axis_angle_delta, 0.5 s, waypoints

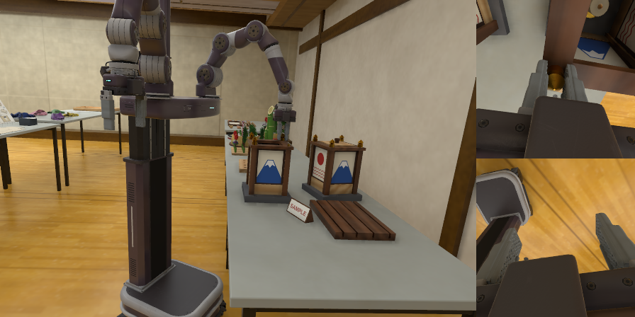R 239 -500 349, 0 0 -100, 0 -100 0, 94. L 443 214 258, 0 0 -100, -87 -49 0, 21. Base. Camera 846 -1058 443, -43 88 -22, 89 45 5

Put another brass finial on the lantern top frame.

right position: 0.0 0.0 0.0
left position: -0.1 -0.1 -0.1; rotation: 0.11 -0.99 0.00 0.4; gripper: 3.6
